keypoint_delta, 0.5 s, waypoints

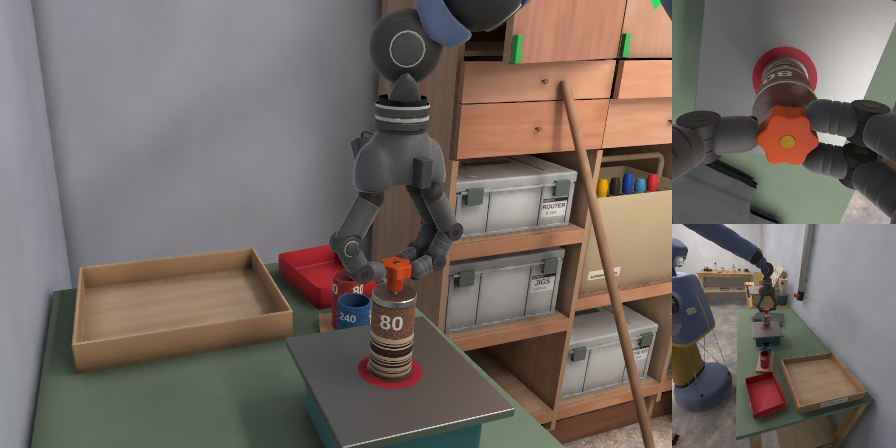R 75 297 651, 1 100 0, 87 -1 50, 26, tips 0 -26 158, 15 22 159, -15 22 159. Camera 1338, 1 34 94, 100 -2 0

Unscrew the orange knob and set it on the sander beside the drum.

R504498501540500491461500506t500513494i500493497m500493497
